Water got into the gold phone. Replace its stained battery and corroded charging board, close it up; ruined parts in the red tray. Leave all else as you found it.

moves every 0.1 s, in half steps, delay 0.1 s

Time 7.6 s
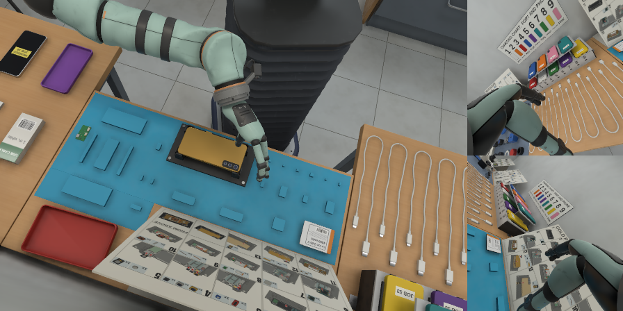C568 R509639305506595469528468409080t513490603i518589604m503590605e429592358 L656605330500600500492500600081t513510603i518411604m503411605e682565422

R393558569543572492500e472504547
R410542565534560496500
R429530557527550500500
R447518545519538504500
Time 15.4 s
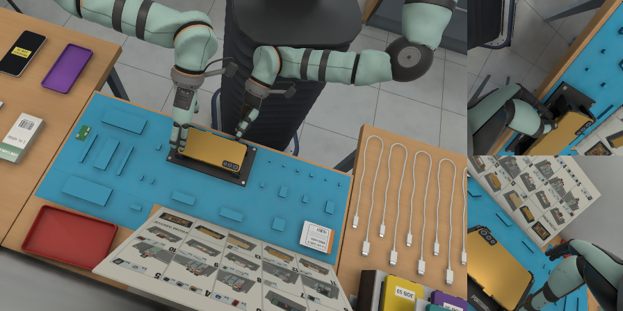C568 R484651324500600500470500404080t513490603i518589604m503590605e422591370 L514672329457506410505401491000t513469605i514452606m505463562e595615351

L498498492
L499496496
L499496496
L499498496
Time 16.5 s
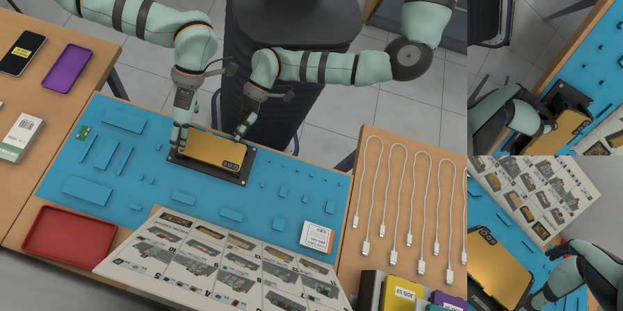C568 R484651324500600500470500404080t513490603i518589604m503590605e422591370 L513672327456506410505401491000t513470605i514452605m505463562e594614351

hold
Lm500500497
Lt501494498i501506498m500500497
Lt501494498i501507498
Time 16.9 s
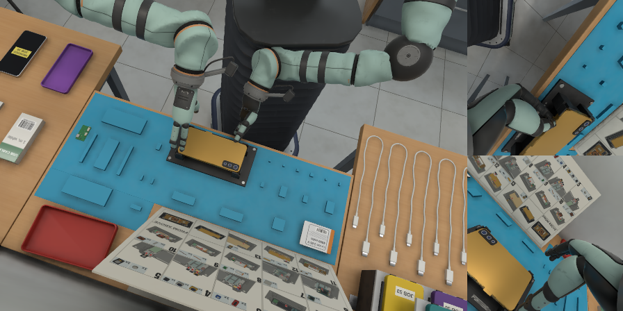C568 R484651324500600500470500404080t513490603i518589604m503590605e422591370 L513672328456506410505401491000t513466604i514456605m505463559e594615351

Lt501493498i502508497m500500497
hold
L502496498
L502496500m500500498
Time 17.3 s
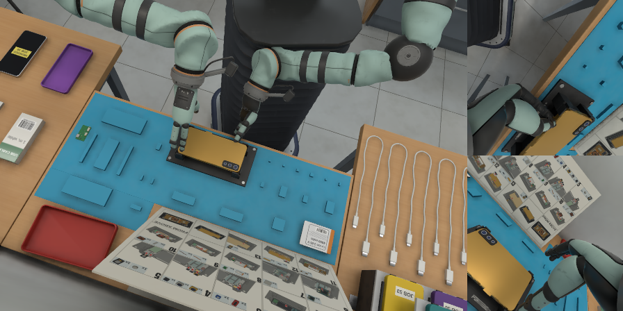C568 R484651324500600500470500404080t513490603i518589604m503590605e422591370 L513672328456506410505401491000t513466604i515456605m505463555e594615351

hold
L502498502
L503498503t501493497i500509497m500499499
L503496505
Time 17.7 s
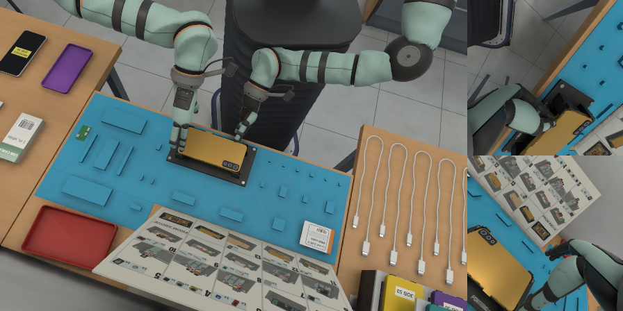C568 R484651324500600500470500404080t513490603i518589604m503590605e422591370 L513672328456506410505401491000t513466604i515456605m505463554e595615351

L504496507
L505498511t501494498i501507497
L505498513t501497499i501504498
L505496513i500502499m500500502
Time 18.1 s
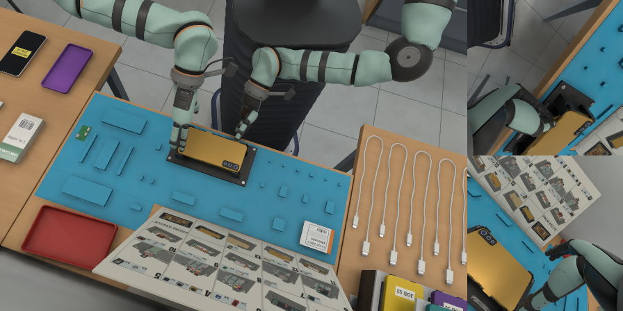C568 R484651324500600500470500404080t513490603i518589604m503590605e422591370 L514672330457506410505401491000t513466604i514457605m505462553e595616352

L505496513
L507498513m500501503
Lt501497499
hold
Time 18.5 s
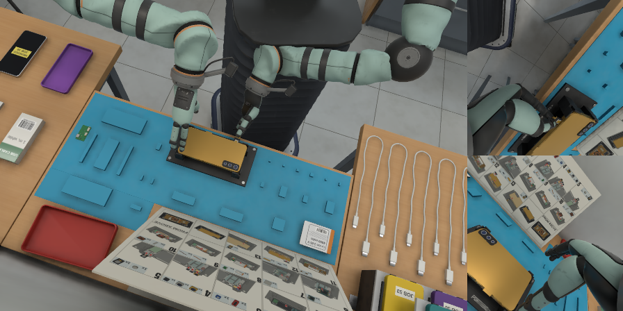C568 R484651324500600500470500404080t513490603i518589604m503590605e422591370 L515672332457506410505401491000t513466604i514455605m505463556e596616352

hold
L500496502t500499500i500502500
Lt499500500i500500501
Lt500501500i500499500
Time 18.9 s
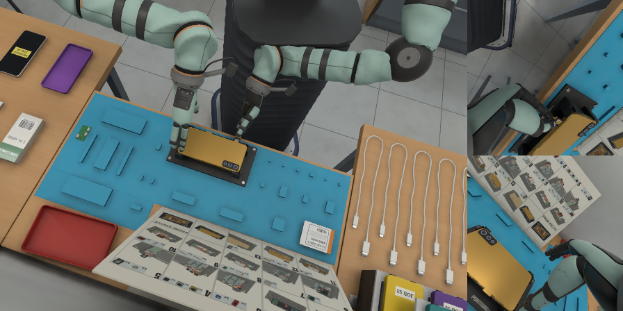C568 R484651324500600500470500404080t513490603i518589604m503590605e422591370 L515672332457506410505401491000t513467604i514455606m505463556e596616352

Lt500502500i500498499
Lt501502500i500497499
Li500497499
Li499497500
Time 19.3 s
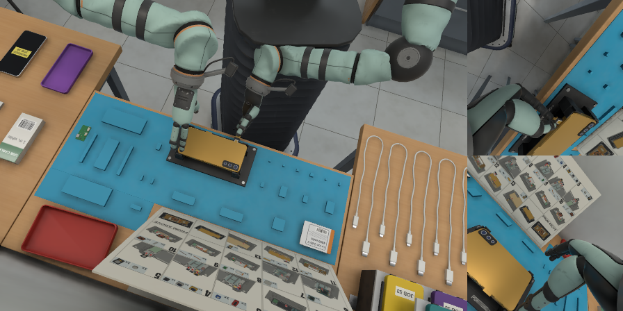C568 R484651324500600500470500404080t513490603i518589604m503590605e422591370 L515672332457506410505401491000t513469604i514454605m505463557e596616352

Lt500501500m500500502
Lt500501500i500498500m500501503
Lt500501500m500501503
L502498502t500501500i500499500m500501503
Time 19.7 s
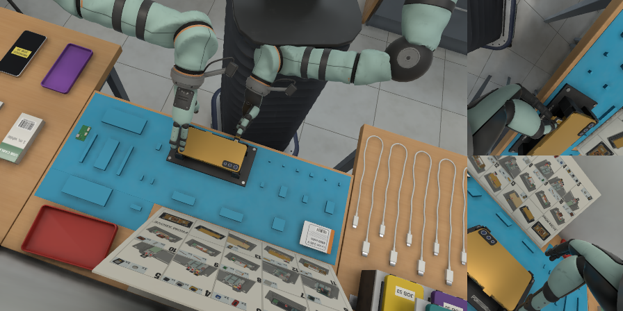C568 R484651324500600500470500404080t513490603i518589604m503590605e422591370 L515672332457506410505401491000t513470604i513451605m505464559e596616352

L502498500m500500502
hold
L502496500m500499501
Lm500499501
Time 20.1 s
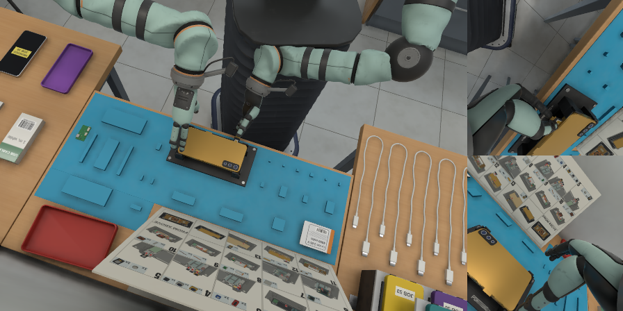C568 R484651324500600500470500404080t513490603i518589604m503590605e422591370 L515672331457506410505401491001t513470604i513450605m505464561e596616352

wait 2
Lt500496500i500504500
hold
Li501505500
Lt500496500i501505500
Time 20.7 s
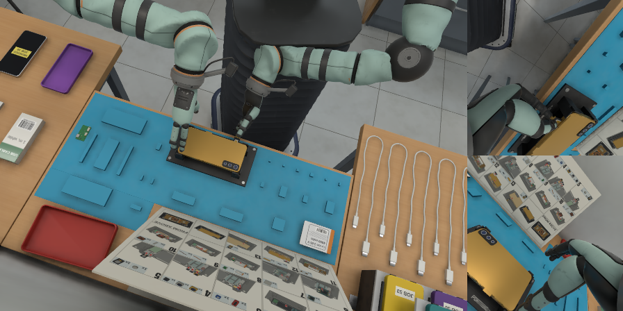C568 R484651324500600500470500404080t513490603i518589604m503590605e422591370 L515672331457506410505401491000t513468604i514453605m505463562e596616352

hold
Lt500499500i500502499
Lt501495498i501506497m500500499
Lt501491496i501509496m500500497
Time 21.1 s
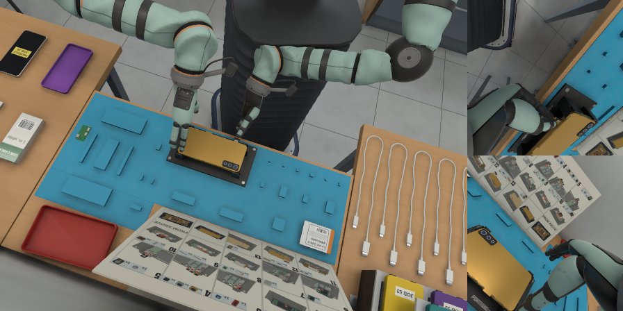C568 R484651324500600500470500404080t513490603i518589604m503590605e422591370 L515672331457506410505401491000t513467605i514456606m505463562e596616352

Lt501489495i501509496
Li501508496m500500497
L505496511t501489496i501507496m500500497
L510496524
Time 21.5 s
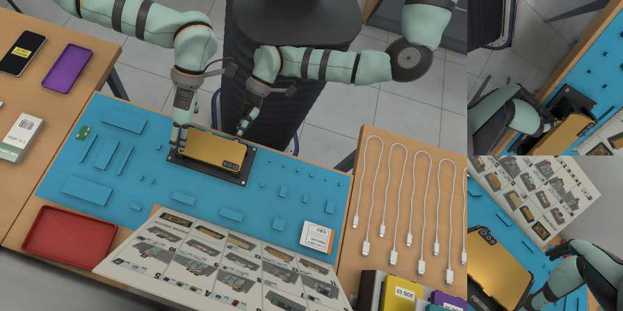C568 R484651324500600500470500404080t513490603i518589604m503590605e422591370 L515672331457506410505401491000t513467604i514458605m505463559e596616352

L517496529m500500497
L525496521
L540496503
L558494485t502492497i502510496m500500498e549480479
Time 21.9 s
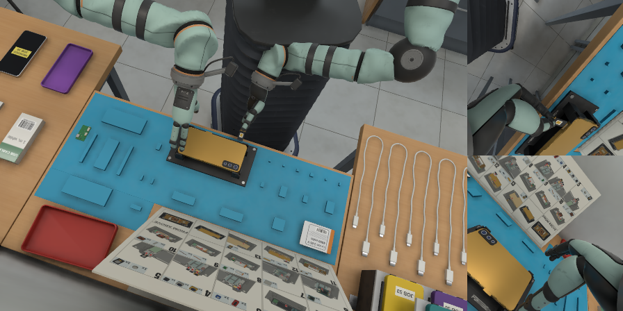C568 R484651324500600500470500404080t513490603i518589604m503590605e422591370 L521671336457506410505401491000t513465604i514456605m505463555e601618353

L575492471
L588492464
L594492460m500499498
L595494456
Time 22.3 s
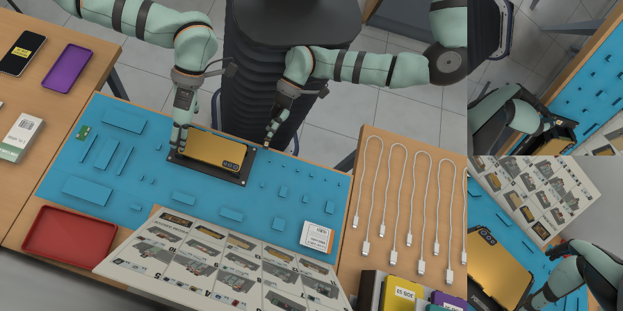C568 R484651324500600500470500404080t513490603i518589604m503590605e422591370 L539670328456506410505401491000t513465604i514456605m505463553e618610348

L592496453
L589498451e563448488
L587498452
L584496452
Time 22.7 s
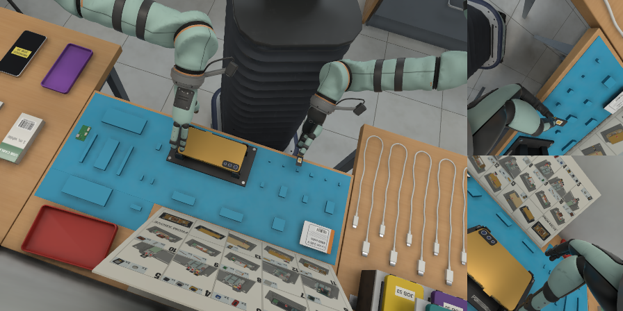C568 R484651324500600500470500404080t513490603i518589604m503590605e422591370 L557670319456506410505401491000t513465604i514456605m505462552e629602346

L570496457
L555498469
L535498482
hold
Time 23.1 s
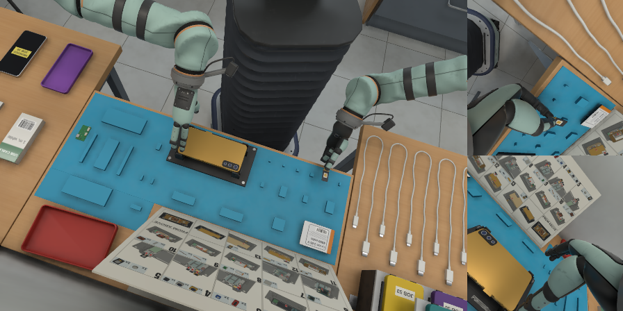C568 R484651324500600500470500404080t513490603i518589604m503590605e422591370 L571670310456506410505401491000t513465604i514456605m505462552e640593346

hold
hold
L500496502
R504498501t500502501i500498501m500498500
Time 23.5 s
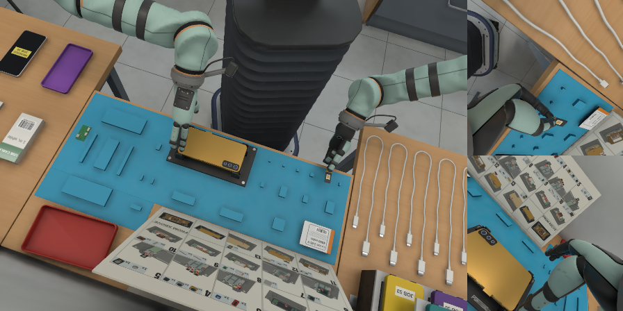C568 R484651324500600500470500404080t513490603i518589604m503590605e422591370 L571670310457506410505401491000t513465604i514456605m505462552e641593346

R514506499t500505501i500497501
R524518497t500501500i500499500
R534526494
R539532493i500501500
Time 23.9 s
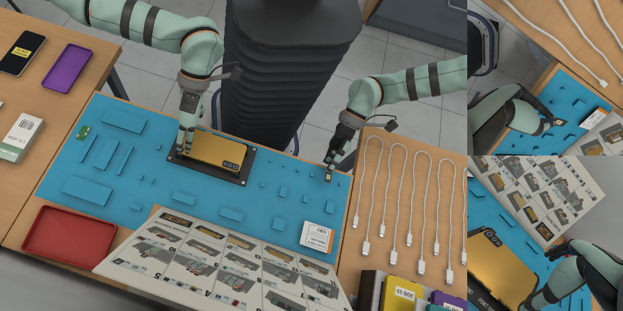C568 R488654323500600500470500405080t513493604i518587605m503588605e424595369 L571670310457506410505401491000t513465604i514456605m505462552e641593346

R541534493t500499500
R541532491
R536528494498502498500
R528520496
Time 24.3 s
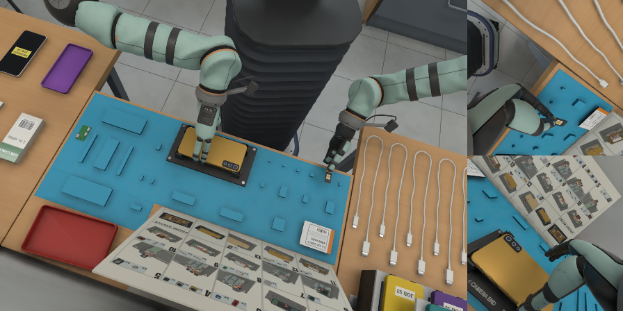C568 R496662321500600500470500405080t513491604i518588605m503588605e432606365 L571670310457506410505401491000t513465604i514456605m505462552e641593346

R516510498
hold
hold
hold
R500508502
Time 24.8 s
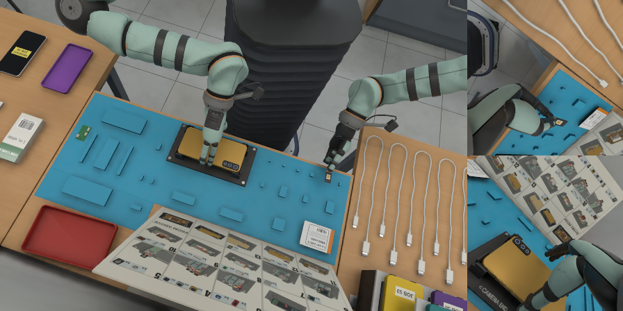C568 R499665320500600499469499405080t513491604i518588605m503588605e435610364 L571670310457506410505401491000t513465604i514456605m505462552e641593346

R500520500
R500520500
R500514502
R500508502
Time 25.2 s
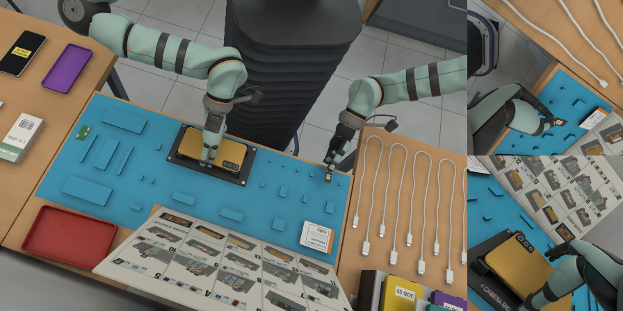C568 R499669320500600499470499405080t513491604i518588605m503588605e436611365 L571670310457506410505401491000t513465604i514456605m505462552e641593346

hold
hold
hold
Rt500505501i500494501m500494500 Lt503492497
Rt500510501i500489501m500489500
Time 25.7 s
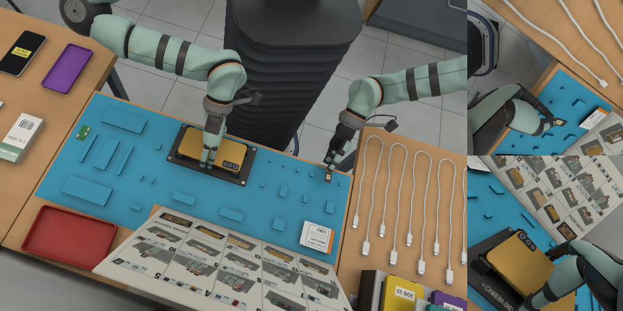C568 R499670320500600499469499405080t513491604i518587605m503588605e436611365 L571670310457506410505401491000t513465604i514456605m505462552e641593346

Rt500513500i500488500m500488500
Rt500511500i500502500m500501500
Rt500513502i500493502m500496500
Rt501528501i499481502m500490500
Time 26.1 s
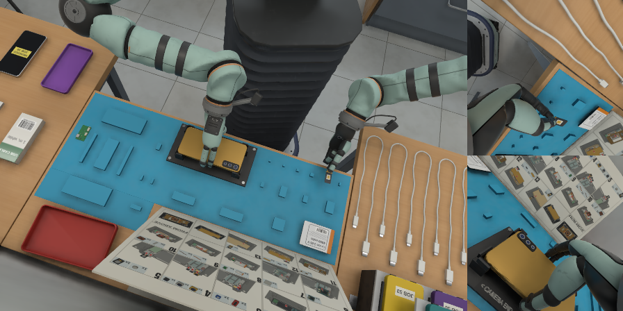C568 R499670320500600499470499405073t513498604i518584605m504583605e436612365 L571670310457506410505401491000t514465604i514456605m505462552e641593346

Rt502540497i499470500m500483499
hold
Rt502540495m500484499
hold
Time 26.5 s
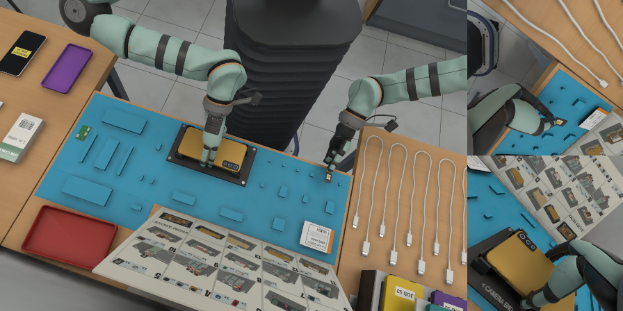C568 R499670320500600499469499405070t513499605i518581606m503582605e436611365 L571670310457506410505401491000t514465604i514456605m505462552e641593346

hold
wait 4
R500494502e501494494
R500492502
R500492502
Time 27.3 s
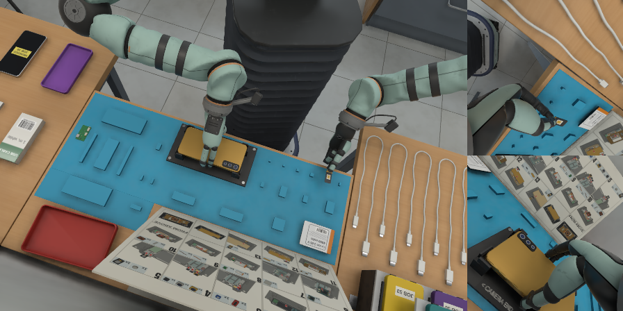C568 R499670320500600499470499405069t513499605i518581606m503582605e436611364 L571670310457506410505401491000t514465604i514456605m505462552e641593346

R500490502
R501486504
R501482504
R500482502
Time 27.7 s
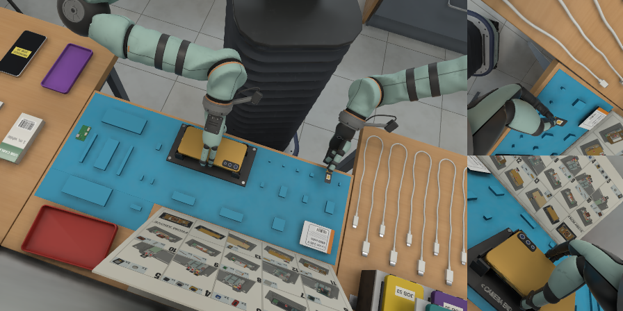C568 R499668320500600499470499405069t513499605i518581606m503582605e435610364 L571670310457506410505401491000t514465604i514456605m505462552e641593346

R500480502
R500476500
R500480500
hold
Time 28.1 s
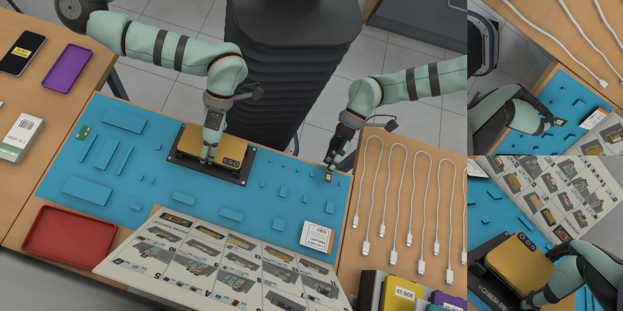C568 R499664320500600499469499405069t513499605i518581606m503582605e435609364 L571670310457506410505401491000t514465604i514456605m505462552e641593346

hold
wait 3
R502496502
hold
hold
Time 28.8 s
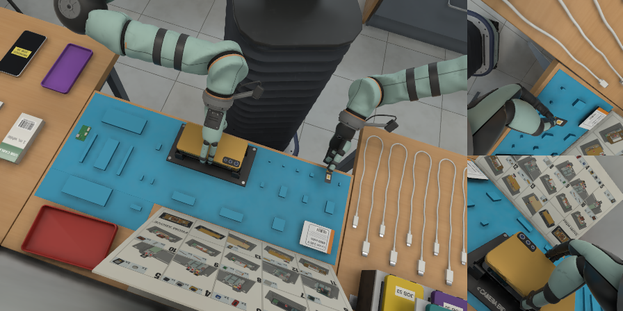C568 R499664320500600499469499405069t513499605i518581606m503582605e435609364 L571670310457506410505401491000t514465604i514456605m505462552e641593346

hold
R481498508t502539496i499474500
R461498517t502538497i499475500m500485500
R437496522t502537497m500486500e453452529
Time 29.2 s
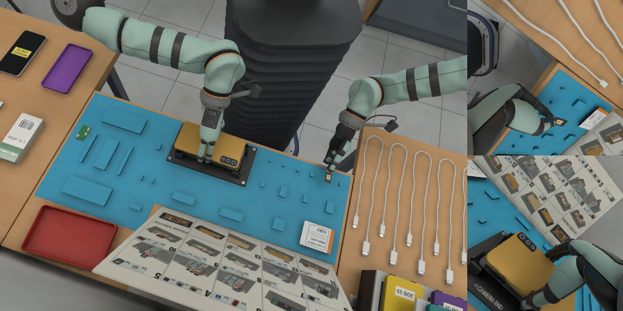C568 R495664321500600499470499405070t513499605i517581606m503582605e431607366 L572670310457506410505401491000t514465604i514456605m505462552e641593346

R418496529t502536497i500476500e443432537
R409498531
R403500534
R404502536t502536497
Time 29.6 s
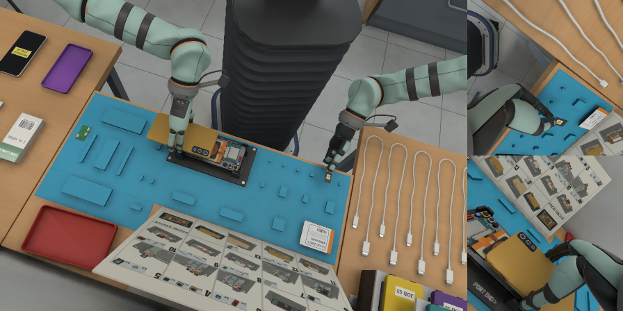C568 R475664328501600499470499405070t513499605i518581606m503581605e419590377 L571670310457506410505401491000t514465604i514456605m505462552e641593346

R404504536 Lt501492497
R406510538
R409518541
R417524539502502498500
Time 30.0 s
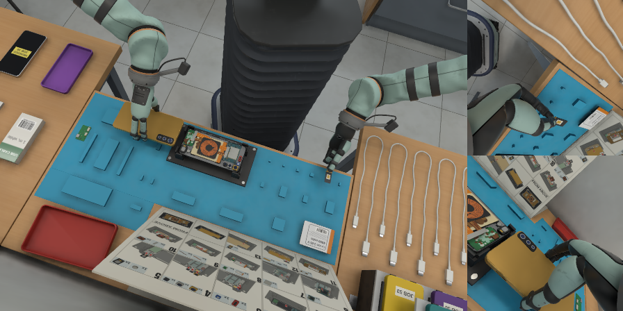C568 R454667336500600499470499405070t513499605i518581606m503581605e413574387 L571670310457506410505401491000t514465604i514456605m505462552e641593346

R428528535
R448532524500500500500
R468534513
R485526507e501516496
